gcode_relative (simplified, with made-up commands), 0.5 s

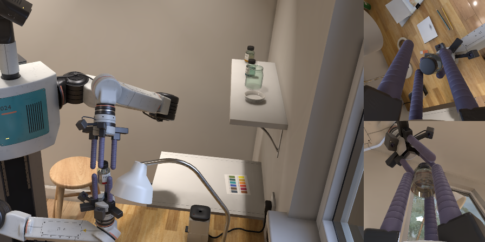R 578 83 370, 0 0 100, -35 -94 0, 41. L 586 75 417, 49 -37 -79, -84 -44 -32, 56. Camera 1595 -473 1202, -67 57 -48, 62 78 5

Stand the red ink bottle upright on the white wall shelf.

T1 G91 G1 X0.0 Y0.0 Z0.0 A0.0 B0.0 C0.0 S31.9
T2 G91 G1 X0.3 Y-0.1 Z1.2 A-2.1 B-2.5 C-0.3 S55.7
